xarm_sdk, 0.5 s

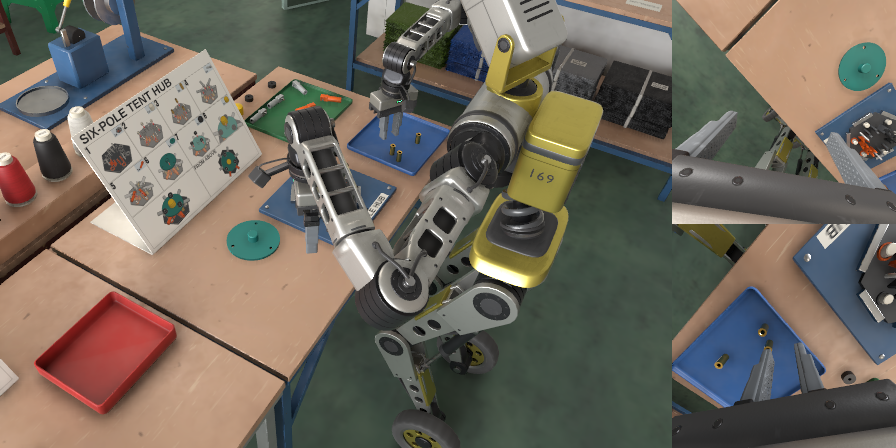R 331 -128 99, 0 1 -100, 51 86 0, 26. L 271 377 240, 0 0 -100, 60 -80 0, 110. Base. Camera -110 1018 997, 32 -63 -71, -87 -48 4
right.set_servo_cartesian([330.6, -127.6, 99.1, 179.8, -0.2, 149.2])
right.set_gripper_position(204)
left.set_servo_cartesian([270.9, 376.8, 240.3, 179.9, 0.1, 37.1])
left.set_gripper_position(850)
base.move(0.0, 0.0, 0.0)

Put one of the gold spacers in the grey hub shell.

right.set_servo_cartesian([328.5, -163.0, 64.3, 180.2, -0.2, 149.3])
left.set_servo_cartesian([270.7, 377.1, 240.3, 180.0, 0.1, 37.1])
